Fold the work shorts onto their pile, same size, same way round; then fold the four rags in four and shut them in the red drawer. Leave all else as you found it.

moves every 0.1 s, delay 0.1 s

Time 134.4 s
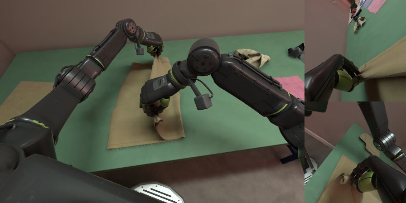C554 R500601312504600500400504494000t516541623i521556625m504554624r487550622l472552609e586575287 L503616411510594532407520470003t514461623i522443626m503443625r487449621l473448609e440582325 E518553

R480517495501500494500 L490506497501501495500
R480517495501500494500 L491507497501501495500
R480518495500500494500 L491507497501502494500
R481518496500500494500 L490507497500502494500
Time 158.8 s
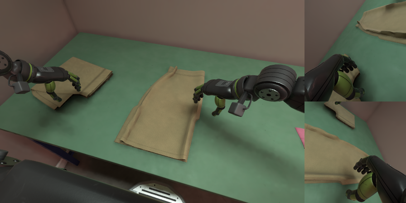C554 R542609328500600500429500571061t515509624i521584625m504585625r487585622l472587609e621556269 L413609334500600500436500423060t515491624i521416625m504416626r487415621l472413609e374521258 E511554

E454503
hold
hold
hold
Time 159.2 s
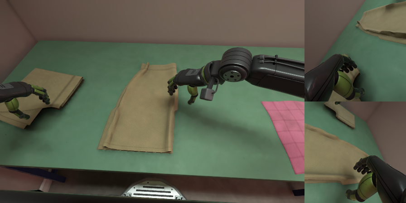C555 R526609334500600500419500559061t515509624i521584625m504585625r487585622l472587609e614556288 L398609320500600500449500414060t515491624i521416625m504416626r487415621l472413609e371521238 E502554

hold
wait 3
Le498505497
Le496511494
Le495515492
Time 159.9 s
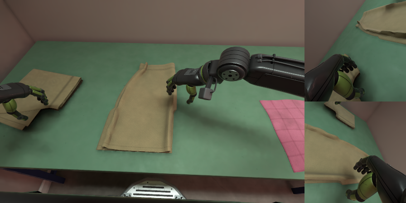C555 R526609334500600500419500558061t515509624i521584625m504585625r487585622l472587609e614556288 L397609319500600500449500414060t515491624i521416625m504416626r487415621l472413609e370523236 E502554

Le496514494
Le496514493
Le496515493
L501499499e497514495
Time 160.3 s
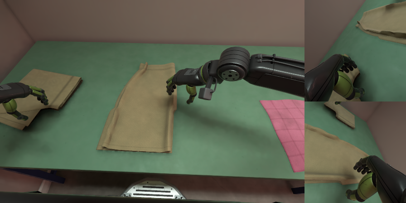C555 R526609334500600500419500558061t515509624i521584625m504585625r487585622l472587609e614556288 L397609319500600500449500414060t515491624i521416625m504416626r487415621l472413609e369530233 E502554

Le497514494
Rt500499500i500501500m500501500r500501500l500501500 L502499499t500501500i500499500m500499500r500499500l500499500e497514495
R502499499500501500500 L509498502
R503500500 L517499506500499500500
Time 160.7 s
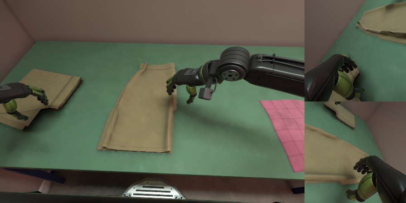C555 R526609334500600500419500559061t515509624i521585625m504585625r487585622l472588609e614556288 L398609320500600500449500414060t515491624i521416625m504415626r487415622l472413609e368535232 E502554

R504500501499502501500 L527499511499499499500i500499500
R505499502499504501500 L534499515499499499500
R505499504500504501500 L536500517500499499500
R505499505500504501500 L536500518500499499500
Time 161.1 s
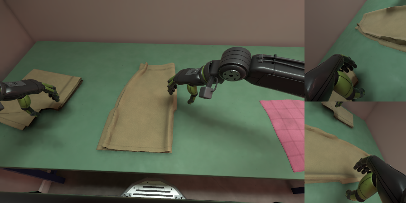C555 R527609334500600499421501561062t515508624i521585625m504585625r487586622l472588609e615556288 L408609324501600499450499414062t515491624i521415625m504415626r487415621l472412609e366540238 E502554

R505500506499504501500 L536500518500499499500
R505500507499503501500 L535500518500499499500
R504500507499503501500 L535500518500499499500
R504500508500504501500 L534500519500499499500
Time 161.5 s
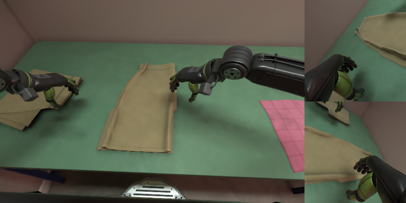C555 R529610337498600498425500566062t515508624i521585625m504585625r487586622l472588609e615557287 L423610332502600498451500413062t515491624i521415625m504415626r487415621l472412609e367554250 E502554

R504500510500504501500 L534501519
R505500511499504501500 L534501519500499499500
R505500512499504501500 L533502519499499499500
R504500512499503501500 L532502520
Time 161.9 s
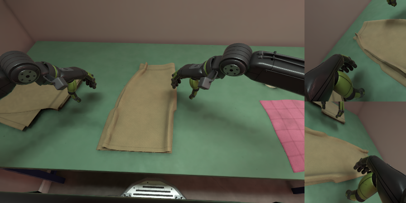C555 R530610342497600496429500571062t515508624i521585625m504585625r487586622l472588609e614557288 L440611342504600498452500412062t515491624i521415625m504415626r487415621l472412609e375571269 E502554

R504500512500503501500 L531502521500499499500
R504501513500504501500 L531502521
R504501514499504501500 L531502520500499499500
R504501514499504501500 L530502521e525509528
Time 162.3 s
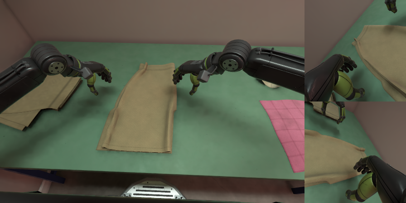C555 R532611348495600496433500574062t515508624i521585625m504585625r487586622l472588609e613558289 L451612350505600497453500412062t515491624i521415625m504415626r487415621l472412609e382577279 E502554

R504501514500504501500 L529502522500500499500e525506527
R504501515500504501500 L529502522500499498500
R504501515499504501500 L529503522
R503501516499504501500 L529503523
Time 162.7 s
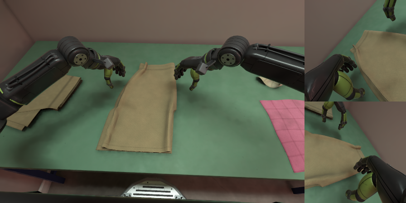C555 R533611354493600495437500578062t515508624i521585625m504585625r487586622l472588609e611558291 L464613360507600496454500411062t515491624i521415625m504415626r487415621l472412609e393580291 E502554

R503502518500505500500e492498508 L529503525500500499500
R504503521500505500500 L529504526
R504503524500505501500 L528506528500500499500
R504505526500506501500 L527507529
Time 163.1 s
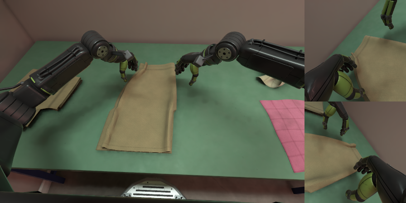C555 R535613363492600494443500582062t515508624i521585625m504585625r487586622l472588609e607558294 L477615372508600495455499411062t515491624i521415625m504415626r487415621l472412609e407582301 E502554

R504506527500506501500 L526508529
R503507528500505501500 L526509528501500499500
R503507528500505501500 L524511525500500499500
R502507527500506501500 L521513523500500499500
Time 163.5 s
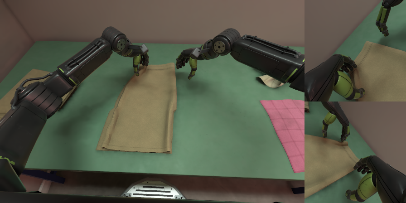C555 R536616375490599494449500586062t515508624i521585625m504585625r487586622l472588609e601561298 L489619385509599495454500411062t515491624i521415625m504415626r487415621l472412609e424581309 E502554

R501508526500506500500 L518515520e533492508
R499509524500506500500 L516518516e531493505
R497508519500505500500 L511519510e527498503
R496506512501504500500 L506518505
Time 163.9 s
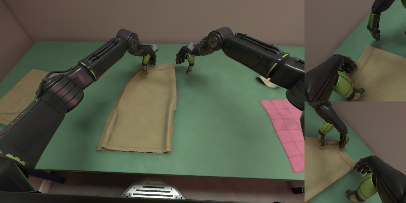C555 R537620387489599494457500590062t515508624i521585625m504585625r487586622l472588609e592563304 L498627394510599494454499411062t515491624i521415625m504415626r487415621l472412609e439578312 E502554

R497502506 L502510502
L500502499
Lm500499500
hold
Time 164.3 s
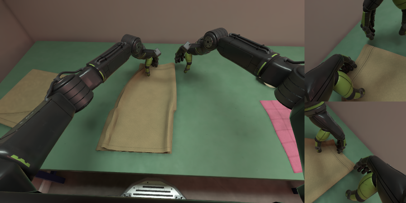C555 R536622391488599495460500592062t515508624i521585625m504585625r487586622l472588609e588564305 L500632396510599495454500411062t515491624i521415625m504415626r487415621l472412609e443579313 E502554

hold
hold
R499498498
R498498498 L498499498
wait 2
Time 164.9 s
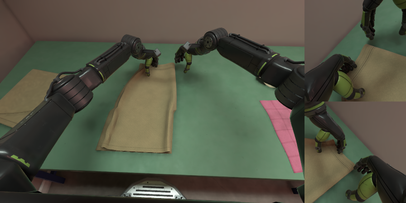C555 R536621391488599495460500592062t515508624i521585625m504585625r487586622l472588609e588564305 L499632396510599495454500411062t515491624i521415625m504415625r487415621l472412609e443579313 E502554

hold
R498499500500501500500 L496499499m500499499
R496500501 L493500499
R494502503 L489500499
R492503504500501500500 L487499499500500499500
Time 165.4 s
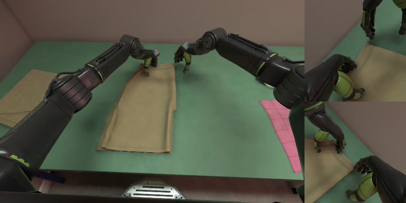C555 R535622392488599496461500592062t515508624i521585625m504585625r487586622l472588609e587564306 L498632396510599495454500411062t515491624i521415625m504414625r487415621l472412609e442579312 E502554

R491503504 L486499499m500500501
R492502504500502499500 L485499499
R492502504 L486499499
R492503505500501500500 L486499499
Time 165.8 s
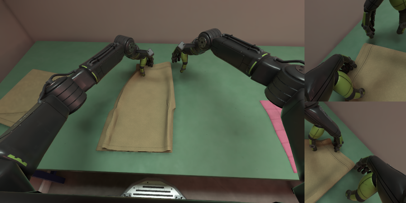C555 R532623394489599495463500593062t515508624i521585625m504585625r487586622l472588609e582565308 L493632396511599495454501411062t515491624i521414625m504414625r487415621l472412609e438580312 E502554

R492503504500501500500 L486500499m500501500
R493503504500501500500 L486500498
R492503504500501500500 L486499498
R492503504 L486500499
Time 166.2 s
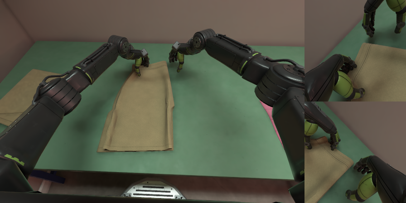C555 R529625397488599495464500593062t515508624i521585625m504585625r487586622l472588609e577566309 L487632397511599495454501411062t515491624i521414625m505414625r487415621l472412609e434581311 E502554

R494501503501501500500 L489500499
R496501502 L492499499m499501501
R498500500500501500500
hold
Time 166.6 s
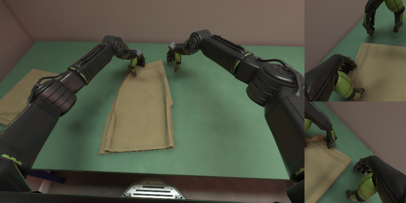C555 R526626399488599496465500594062t515508624i521585625m504585625r487586622l472588609e573567310 L482632397511599495454501411062t515491624i521414625m505415625r487415621l472412609e431581310 E502554

hold
hold
R499499500 L500496500500499500500m499500500
R499500500 L500492501500498500500
R497501500 L502488503500497500500m499500499
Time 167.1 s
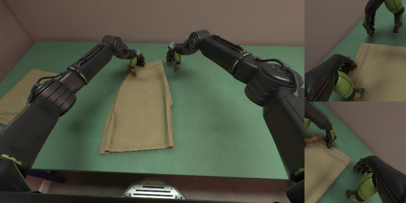C555 R526627399488599496466500594062t515508624i521585625m504585625r487586622l472588609e571567311 L482631397511599495455501411062t515491624i521414625m504415626r487415621l472412609e431580311 E502554

R497502501 L504487504500497500500m500500499
R497502501 L506491504500497500500
R498501500 L507495504
R497501500 L510499505
